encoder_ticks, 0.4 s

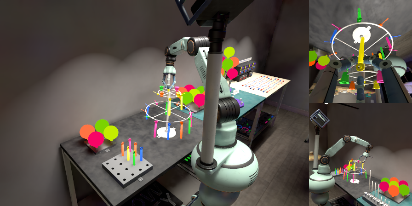R joints 23 34 72 12 89 145, 480 -158 1093, -25 29 -92, -96 -19 20, 40, tips 0 -14 147, 12 8 147, -49 28 147. Torso joints 305. Base. Camera -385 866 1579, 63 -65 -42, -70 -71 4
2312,2440,2867,2182,3061,3694,40,0,-14,147,12,8,147,-49,28,147,305,0,0,2048

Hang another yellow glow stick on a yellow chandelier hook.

2318,2426,2896,2196,3036,3668,26,0,-11,146,8,4,144,-49,28,147,305,0,0,2048
